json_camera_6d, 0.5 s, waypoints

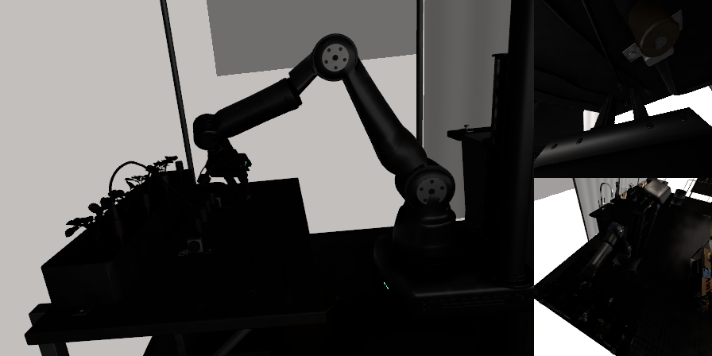R -74 25 1065, 31 61 73, -92 -1 39, 27. Base. Camera 348, -11 -96 -27
{"arm": {"position": [-0.074, 0.025, 1.065], "rotation": [-0.245, 0.791, -0.560, -0.919, -0.006, 0.394], "gripper": 0.027}, "base": [0.000, 0.000, 0.000]}

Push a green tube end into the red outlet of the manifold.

{"arm": {"position": [-0.064, 0.052, 1.087], "rotation": [-0.240, 0.792, -0.562, -0.921, -0.003, 0.389], "gripper": 0.027}, "base": [0.000, 0.000, 0.000]}
